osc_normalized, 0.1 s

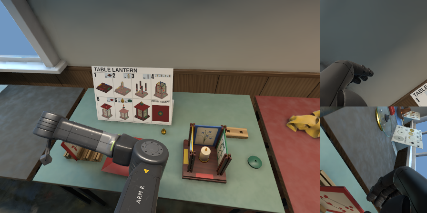R 537 51 192, 50 -14 -85, 25 97 -1, 16, tips 15 32 125, 21 63 125, 4 62 125, -12 63 122, -28 65 109. L 549 65 585, 47 -17 -87, -81 30 -50, 96, tips 15 12 123, 21 -106 124, 4 -106 125, -13 -107 122, -28 -104 102. Base. Camera 101 -330 750, 66 -4 -75, -13 -99 -6

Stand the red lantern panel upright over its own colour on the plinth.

[0.001, -0.003, -0.013, 0.000, 0.000, 0.000, 0.68, 0.000, 0.000, 0.000, 0.000, 0.000, 0.000, 0.000, 0.000, 0.000, 0.000, 0.000, 0.000, 0.000, 0.000, 0.000, 0.000, 0.000, 0.000, 0.000, 0.000, 0.000, -1.00, 0.000, 0.000, 0.000, 0.000, 0.000, 0.000, 0.000, 0.000, 0.000, 0.000, 0.000, 0.000, 0.000, 0.000, 0.000, 0.000, 0.000, 0.000]
